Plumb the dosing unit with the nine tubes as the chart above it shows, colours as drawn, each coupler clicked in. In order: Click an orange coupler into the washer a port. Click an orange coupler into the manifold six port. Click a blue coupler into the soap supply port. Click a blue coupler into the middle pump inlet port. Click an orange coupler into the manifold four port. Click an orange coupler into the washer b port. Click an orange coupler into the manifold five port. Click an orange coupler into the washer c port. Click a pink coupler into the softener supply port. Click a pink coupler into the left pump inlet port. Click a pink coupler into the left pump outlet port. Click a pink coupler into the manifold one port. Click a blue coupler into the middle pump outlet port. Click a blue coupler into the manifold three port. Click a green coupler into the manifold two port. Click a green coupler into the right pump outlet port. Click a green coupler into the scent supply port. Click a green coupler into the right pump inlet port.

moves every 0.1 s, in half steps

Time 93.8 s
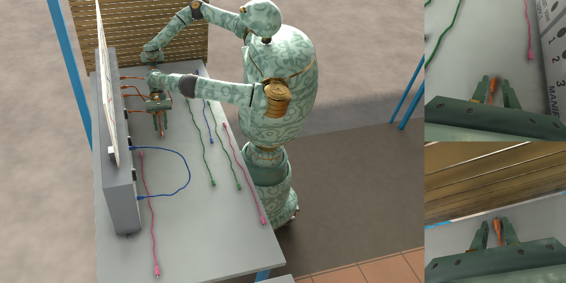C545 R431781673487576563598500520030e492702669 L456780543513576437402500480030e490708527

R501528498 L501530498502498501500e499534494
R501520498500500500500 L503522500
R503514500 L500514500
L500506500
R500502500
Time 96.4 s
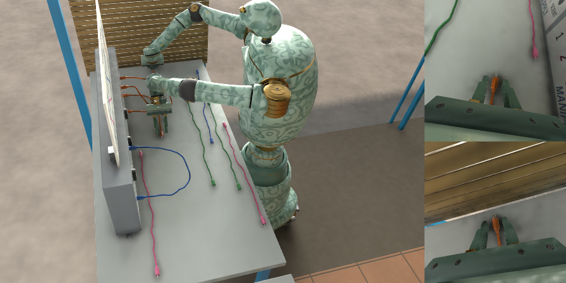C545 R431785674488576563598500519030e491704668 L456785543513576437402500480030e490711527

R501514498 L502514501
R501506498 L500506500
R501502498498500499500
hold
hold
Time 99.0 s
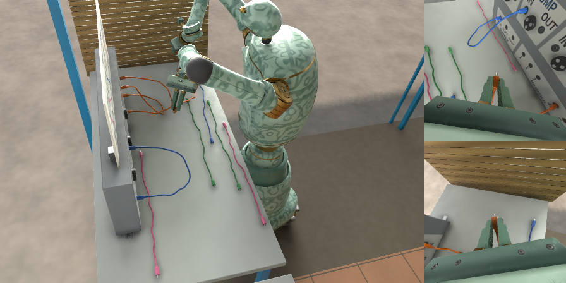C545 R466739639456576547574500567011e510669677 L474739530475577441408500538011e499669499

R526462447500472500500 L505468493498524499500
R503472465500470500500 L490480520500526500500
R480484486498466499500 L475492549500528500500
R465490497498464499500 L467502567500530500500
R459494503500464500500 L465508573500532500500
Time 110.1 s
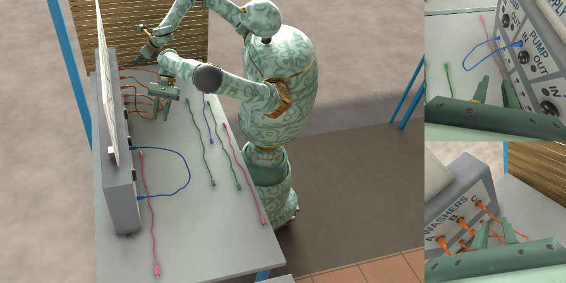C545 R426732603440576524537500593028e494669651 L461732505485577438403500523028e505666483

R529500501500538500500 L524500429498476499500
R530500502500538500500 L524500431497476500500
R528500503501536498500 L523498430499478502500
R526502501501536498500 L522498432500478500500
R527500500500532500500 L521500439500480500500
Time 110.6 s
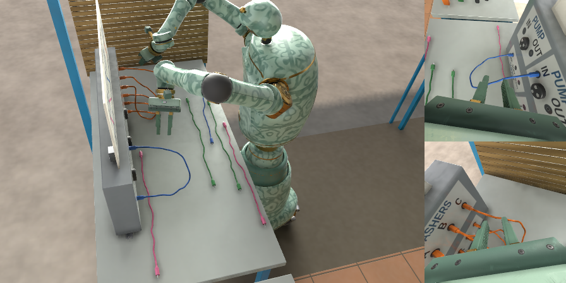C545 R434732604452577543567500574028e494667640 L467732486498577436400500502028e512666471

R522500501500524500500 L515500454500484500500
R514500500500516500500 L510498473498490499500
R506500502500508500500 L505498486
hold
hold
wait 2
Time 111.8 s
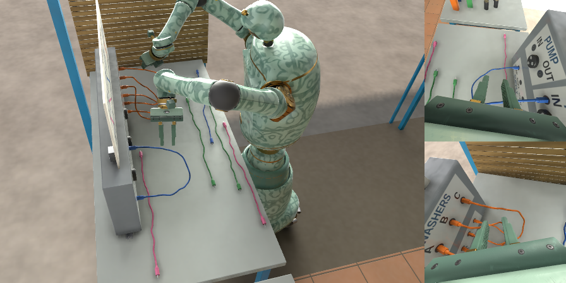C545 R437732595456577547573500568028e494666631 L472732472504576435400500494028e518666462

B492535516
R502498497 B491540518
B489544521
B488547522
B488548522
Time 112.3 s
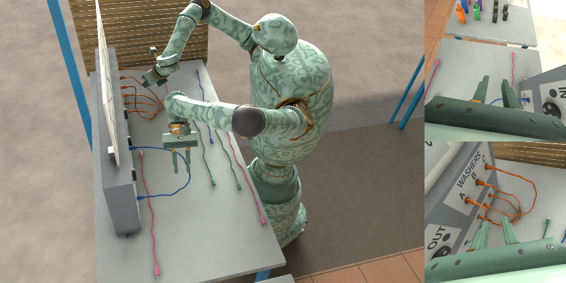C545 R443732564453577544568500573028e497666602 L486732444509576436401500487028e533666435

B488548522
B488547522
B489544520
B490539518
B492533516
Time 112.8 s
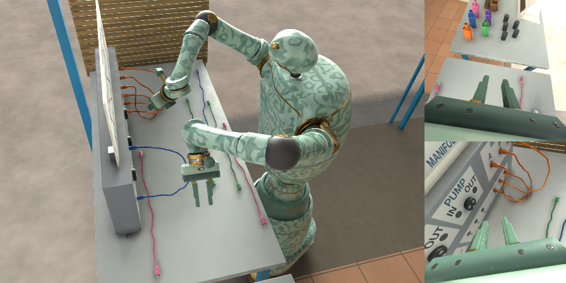C545 R452732528450577540562500578028e503666571 L505733413513577437402500479028e552666408

B494527513
B496519509
L500498503 B497511505
hold
hold
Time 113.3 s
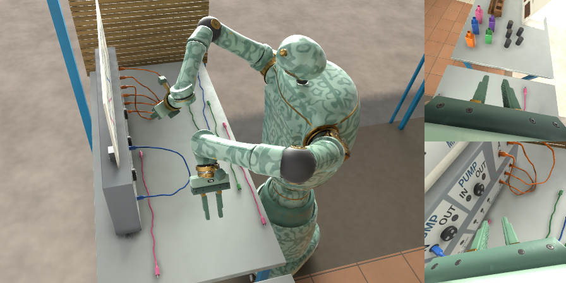C545 R456732516448577538560500580028e506666559 L512732402515576437403500476028e560666398

hold
hold
hold
hold
hold
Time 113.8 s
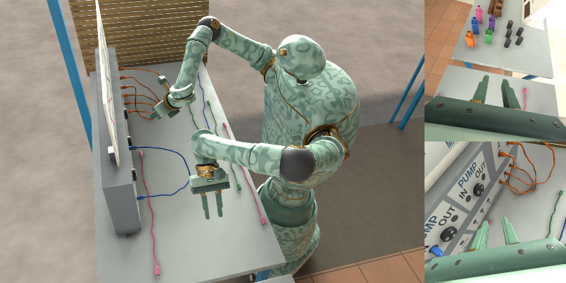C545 R456732516448577538560500580028e505666560 L512732402515576437403500476028e560666398

R497508515500502500503 L486506495
R494520530499504502505 L470514486500502500500
R486536551498508503500 L446524476500504500500
R480548569496512502500 L427532468500506500500
R478558568496514502500 L416538462500508500500
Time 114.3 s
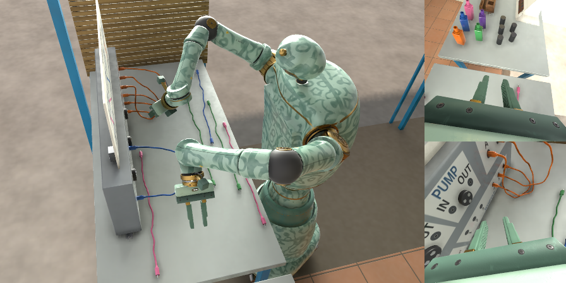C545 R452741529450577540566503575033e503670567 L498738396514576437402501479028e553671400

R477564557498514503500 L410544461499508502500
R475570529498514503500 L416552462499508502500
R473574500495514504500 L424562468500508503500
R474576481497514505500 L436576476500508503500
R476574468498512503500 L448588483499508502500
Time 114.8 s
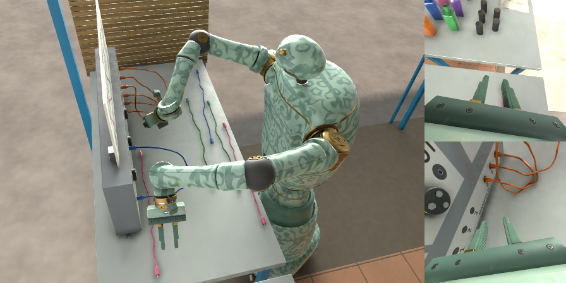C545 R445762531453576545575507566033e497683566 L478756387510576436401501485028e540687407

R484564450498508503500 L457590489499508502500
R493552434498506503500 L461584492502508501500
R500536434 L472564495
R503524443 L483540496
R504512466 L493518500499502502500
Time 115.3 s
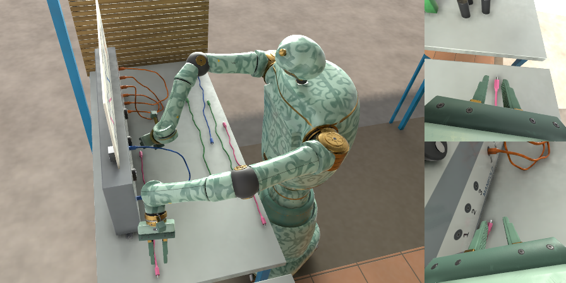C545 R443774516454576546578508562033e496696548 L470773385508577436401501489028e533704413

R503504485
hold
hold
hold
R497506493501506496511
R495516487502514494517
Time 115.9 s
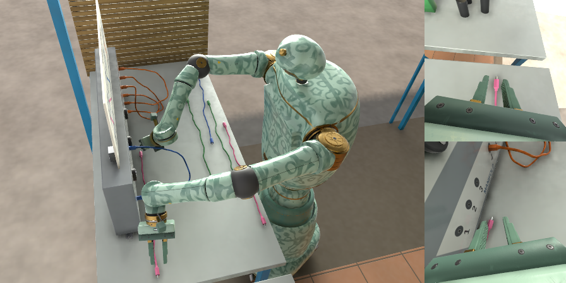C545 R443775515456577547579507561039e497699545 L470773385507576436401500490028e532704413

R492528477505520493500
R491536471506524492500e530582420
R496536478505518493500e531580436
R500532490502508497500e523558460
R500526497
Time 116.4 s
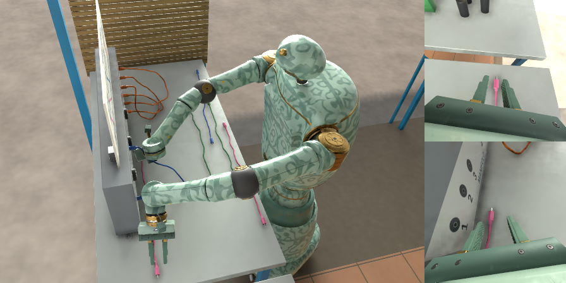C545 R441784510470577556588500547050e503716529 L470774385507576436401500490028e532704413

R503520500500500500492
R509510501 L500500500
R517504504500500500489
R523500506
R528498505500500500495
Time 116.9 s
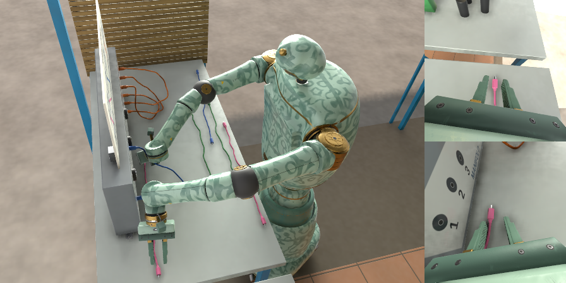C545 R444787510470577556588500547037e502716531 L470774385507576436401500490028e532704413

R530498506
R527494507
R523480506
R514464508500504500500
R507456515500512500500
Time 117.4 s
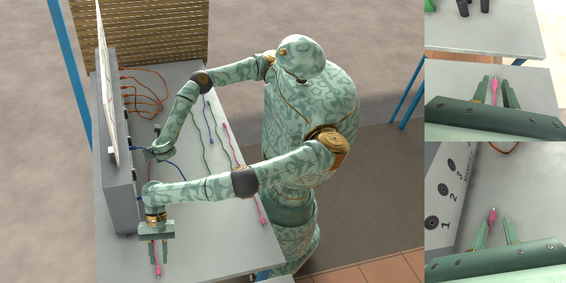C545 R450782512470577557588500547032e499708537 L470774385507576436401500490028e532704413

R503456524500520500497
R500464527500522500500
R499474522500518500500
R501486513502510501500
hold
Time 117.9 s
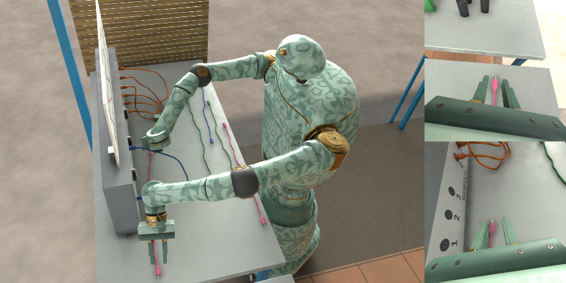C545 R451774517479577560595500532029e498703539 L470774385507576436401500490028e532704413

R500498500
hold
hold
hold
hold
R494510498500498500500 L498510499
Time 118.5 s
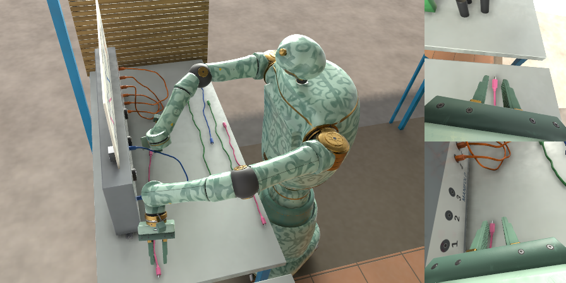C545 R450774517479577561595500532029e498703539 L470774385507576436401500490028e532704413

R485520494500496500500 L495524497
R481530492500494500500 L493534495
R485534494500494500500 L495536494502498501500
R492536497 L498532496
R498532499 L500526500
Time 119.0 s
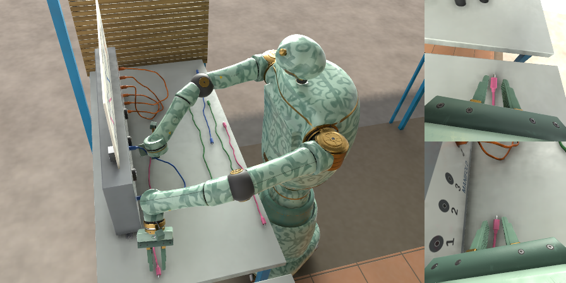C545 R447782516477577560593500536029e500711535 L468782384508577437401500488028e531712417

R500524500 L502520501
R501516498 L502514501
R501508498
hold
L500498500
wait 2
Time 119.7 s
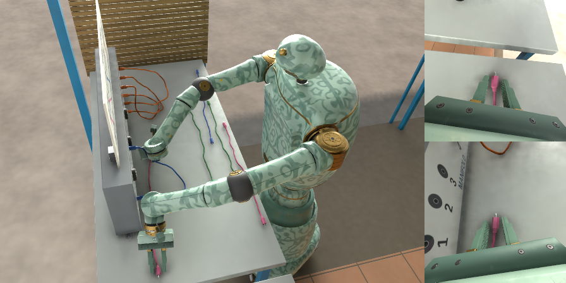C545 R447787516477577560593500536029e501715534 L468786384507577437401500489028e531715418

L500498503
R499500502500500500486 L500498503500500500487
L500498503
hold
L500500500500500500497
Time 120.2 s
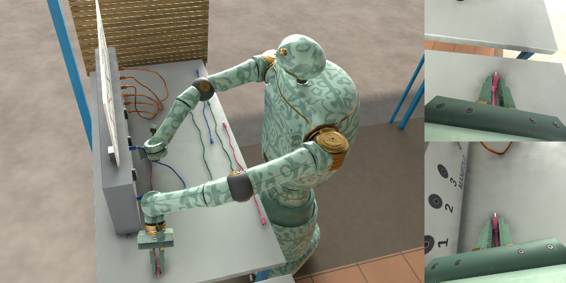C545 R446787516477577560593500536015e501715534 L468786385507577437401500488014e531715418

hold
hold
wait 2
R502498501500500500492 L502500501500500500493
R502498501500500500492 L502500501500500500493
R500500500500500500493 L500500500500500500493
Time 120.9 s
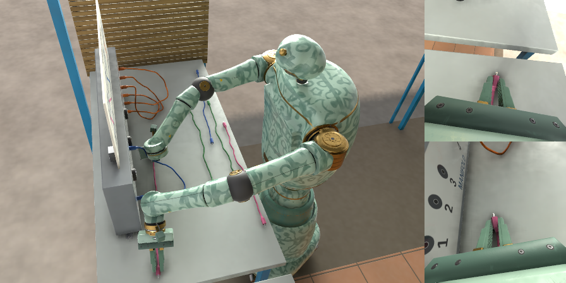C545 R447787516477577560593500536013e501715534 L468786385507577437401500489013e531715418

R500500500500498500493
R500496503500498500493 L502496504
R503488510 L507488510
R509476519 L515476520
R515464530500498500500 L526464533500502500500
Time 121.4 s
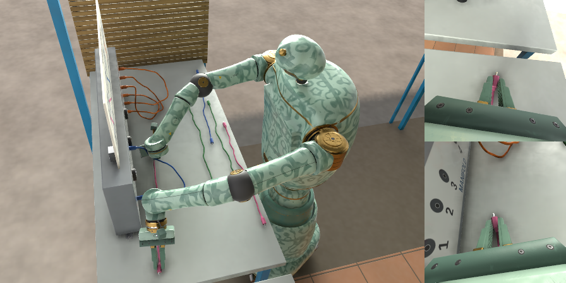C545 R447784518477577560593500537013e499711537 L470783387507577437401500489013e531711416

R524454539500494500500 L534452546500508500500e518440464
R538448547500488500500 L540446558500512500500
R552442552500480497500 L544442566500516500500
R558440556500476497500e497426594 L548440571501520498500
R562440551501476498500e506434585 L549438572501522498500
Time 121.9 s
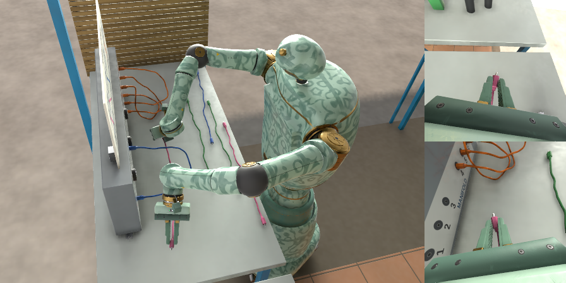C545 R458770530468577555586500550013e495691559 L480769403498577436400499503013e537693408

R560438540501476498500 L552438569501522498500
R556434528501478498500 L558436561500522497500
R554432514501478498500 L562432554498524499500
R552430503501478498500 L563432550500524500500
R548430498501478498500 L564432548501522498500
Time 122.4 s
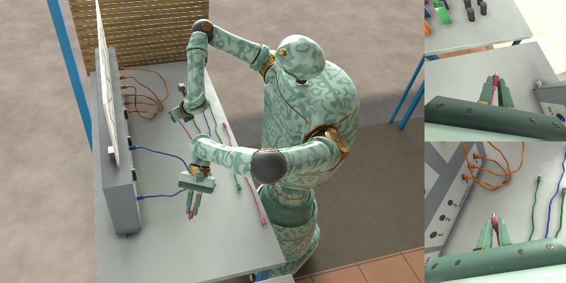C545 R473752536456577546573500569013e501675573 L496751419483576438403499525013e546675405

R548430495501478498500 L562432547501522498500
R547432492500478500500 L561434546501522498500
R538442481500478500500 L549442538500526500500
R525460461501474498500 L531454525498528499500
R509478440501468498500 L506468509500532497500
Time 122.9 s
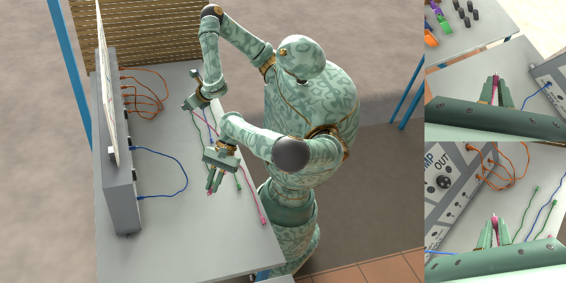C545 R484736531447577535555500583013e508663577 L510735430469576443412500548013e557663403

R495496420500466500500 L482482497501534498500
R489506409500464500500e486514448 L473490490500536500500
R488510403500462500500 L472492487500538503500e531520460
R487510405497462500500 L471490489502538501500
R488510406497462500500 L472492487500536500500
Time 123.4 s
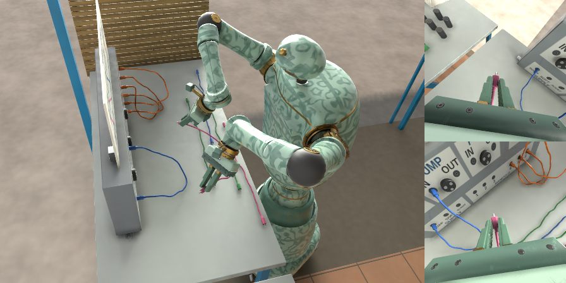C545 R481737509439577518528499596013e506665563 L504732428454577456431500572013e566666393

R488508406498462499500 L471492489500536500500
R488508403500462500500 L473490490500536500500
R490508404499462502500 L474490489502536501500
R490510404497462500500 L474492489500536503500
R484518415497466500500 L475494490499532502500
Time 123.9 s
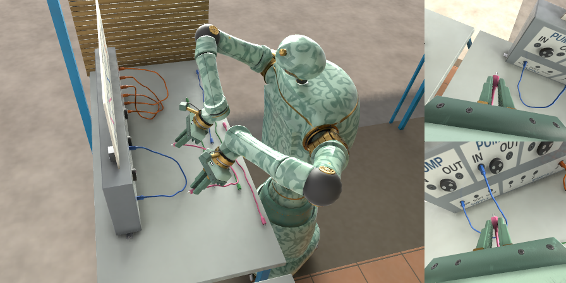C545 R478739481437577493489500599013e504671551 L495730424440577476463500593013e575672385

R476530434498474499500 L476496493500524500500
R465544453498482499500 L475500494500516500500
R455556470 L476502495
R450564481 L477504494500502500500
R448570487 L477506494
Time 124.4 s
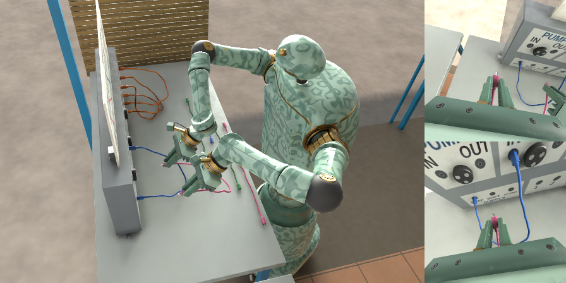C545 R468752468439578485476500597013e501683544 L488730422438577484476501597013e575675383

R449568488e486566485 L479506495
R451566490 L481504496
R457554491 L482502497
R470538494499500502500 L488500499
R485522497 L496500499
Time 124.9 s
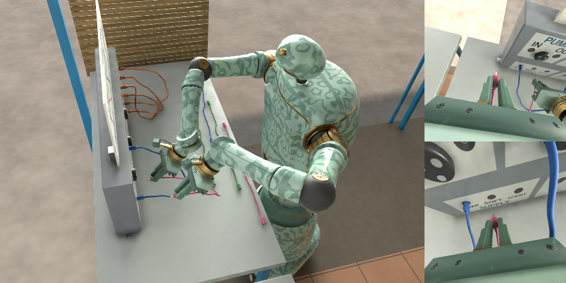C545 R456768465439578485476500597013e499697540 L483732421438577484476500597013e572676384

R494508501 L500500500
hold
hold
hold
R487500498
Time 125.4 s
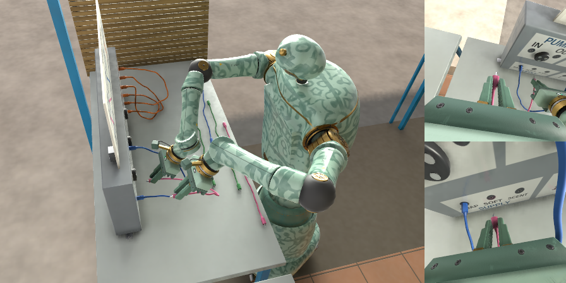C545 R455769465439577484476500597013e499699540 L483732421438577484476500597013e572676384

R470500494
R464500492
R466498493499498502500
R471498492
R476498493
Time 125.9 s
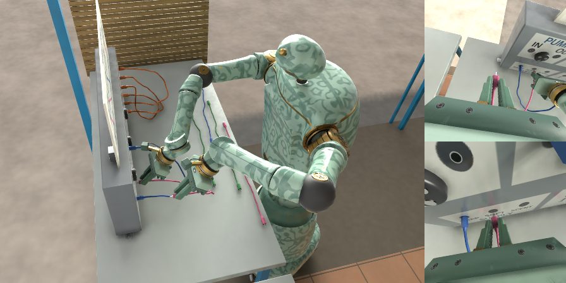C545 R445769463439577484475500597013e499702537 L483732421438577484476500597013e572676384

R477498494
R479498495
R476498493
R470498491
R465498490
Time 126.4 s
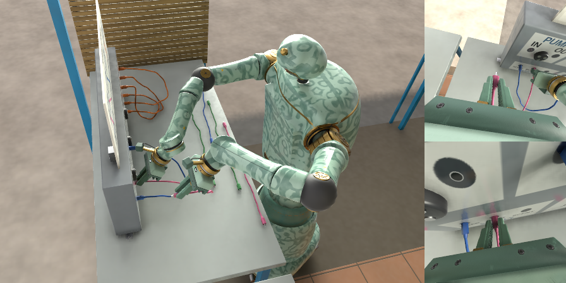C545 R442769462440579485476500597013e500704534 L484731421438577484476500597013e572676384

R467498491
R466498493
R469498492
R487498498
R503498502
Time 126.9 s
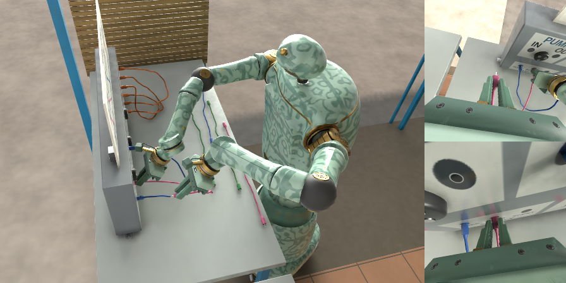C545 R442769462440578485475500597013e500704534 L483732421438577484476500597013e572676384

R508498503
hold
hold
hold
hold
R504498501500500500510
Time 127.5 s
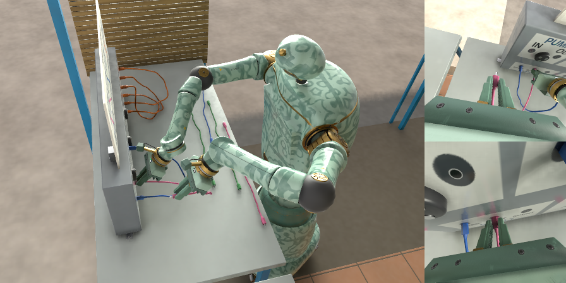C545 R442769462438577484475500597013e500703536 L483732421438577484475500597013e572676384

R502496501500500500508
R509486504
R523472506
R541450512
R554432517
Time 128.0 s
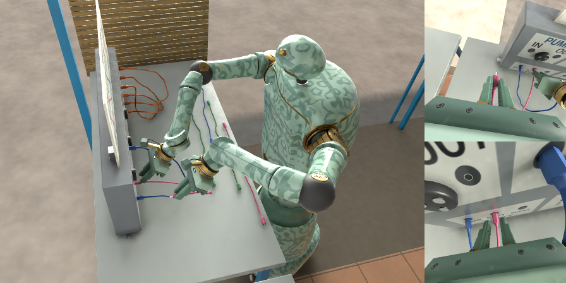C545 R447763464438577484475501597021e499697539 L483732421438577484476500597013e572676384

R563422518
R564420521503502500503 L498498506
R554430531503510500500 L490500525
R543442543501518498500 L480500545
R527456559501526498500 L466500569
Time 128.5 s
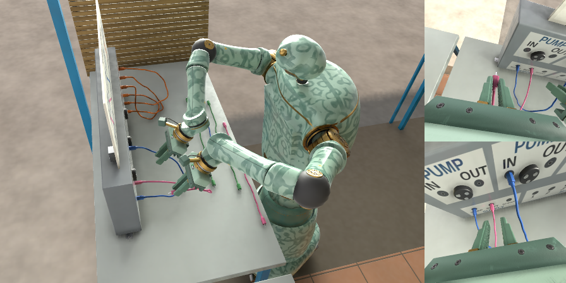C545 R462744471437577488481500598024e502679546 L481732426438577484476500597013e567675387

R515470569500534500503e506470526 L457502585
R509478573500538500500 L452510578
R508478575501538498500 L446516562
R508478575503540500500 L444522531
R510478576502540501503 L445528508
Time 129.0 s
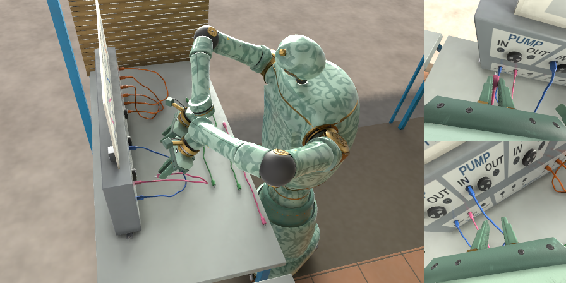C545 R466737490437577509515500599027e504671553 L467736443438577484475501597013e549675402

R509478573502538501500 L460522494
R510480569500536500500 L476512493
R509484556500530500500 L491506496
R507488539501522498500
R502494521503512500500
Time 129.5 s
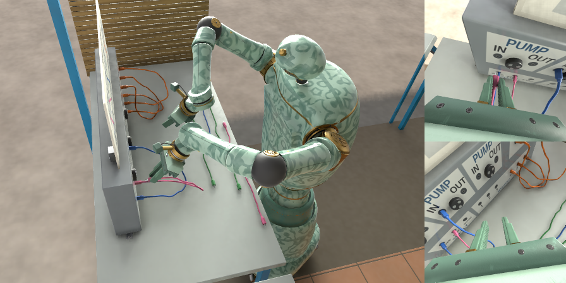C545 R468733506442577527542500591030e506666559 L460740443438577484476500597013e545678404

hold
R502498501
hold
hold
hold
L487496494
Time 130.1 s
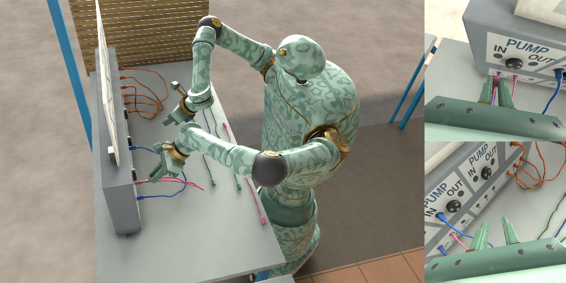C545 R468732507442577529544500590030e506665559 L460740443438577484476500597013e545678404

L474494489501498498500
L467496488
L467498488
L473498490
L476498493
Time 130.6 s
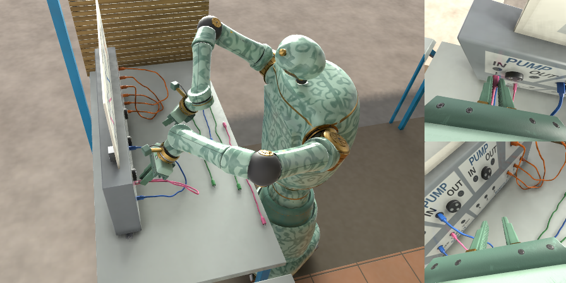C545 R468732507442577529544500590030e506665558 L452739439439577484475500597013e542680406

L479498495
L479498495
L473500493
L465500490
L462500488
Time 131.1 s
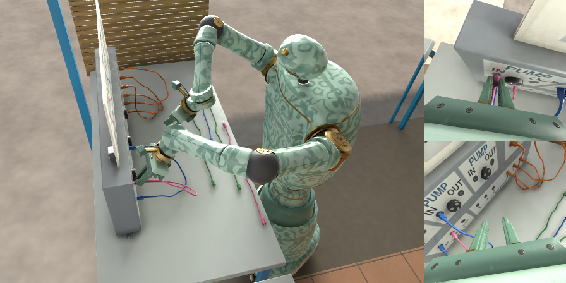C545 R469732507442576528544500590030e506665558 L450739439441579484474500597013e540682409

L458500487
hold
L470500491
L488500496
L504500501
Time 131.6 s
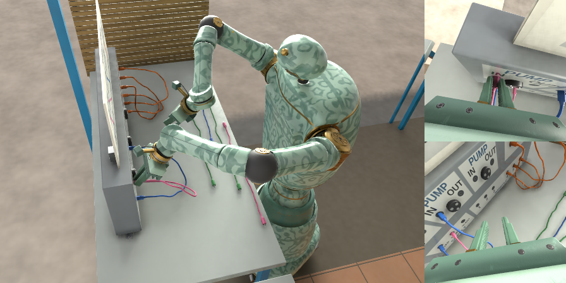C545 R468732507442576529544500590030e506665558 L448739438441579484475500597013e540682409

L508500503
hold
hold
hold
L503500502500500500510
